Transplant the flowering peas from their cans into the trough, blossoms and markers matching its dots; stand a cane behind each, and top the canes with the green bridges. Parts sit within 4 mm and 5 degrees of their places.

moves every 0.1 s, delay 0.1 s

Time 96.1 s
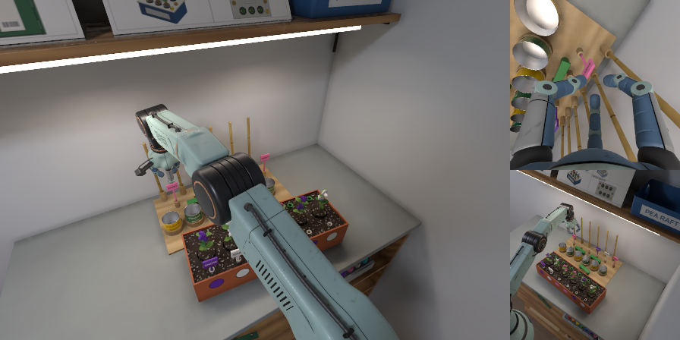C540 R422641408486596525454471584030t500477646i520512646m480512647e486575326

R499521502
R500520501
R500516500
R500509500
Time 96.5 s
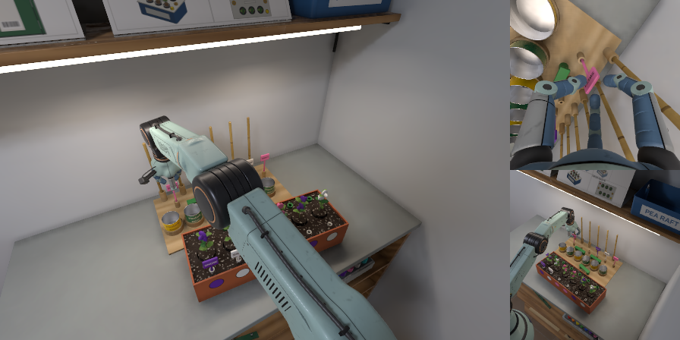C540 R421650409486596525454471584030t500477646i520512646m480512647e486579327

R500503500
hold
hold
Rt500504500i496498500m504497500
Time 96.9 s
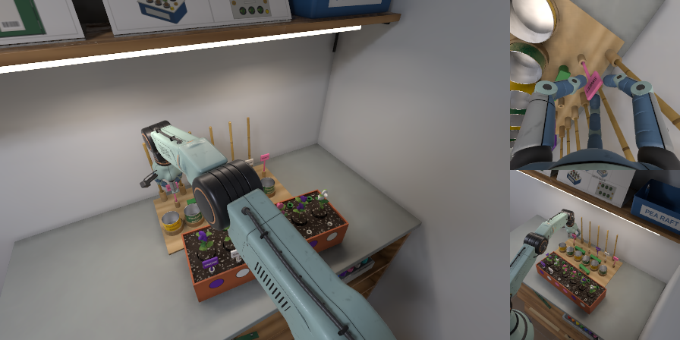C540 R421652409486596525454471584030t500477646i520512646m480512647e486580327

hold
Rt500504500i496498500m504498500
Rt500504500i496498500m505498500
Rt500504500i496498500m505498500
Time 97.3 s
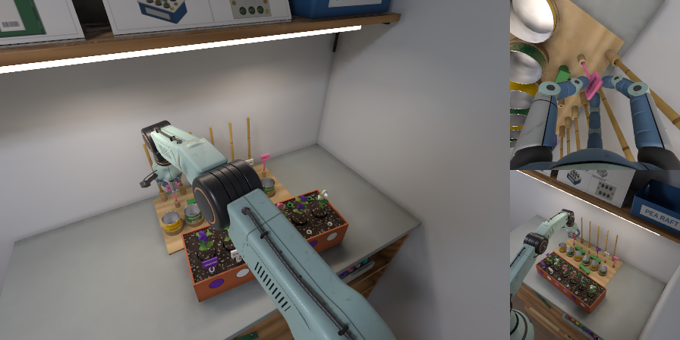C540 R421652409486596525454471584022t500481646i516510646m484509647e486580327

Rt500504500i496497500m505497500
Rt500504500i496497500m505497500
Rt500504500i496497500m505497500
Rt500499500i495497500m505497500
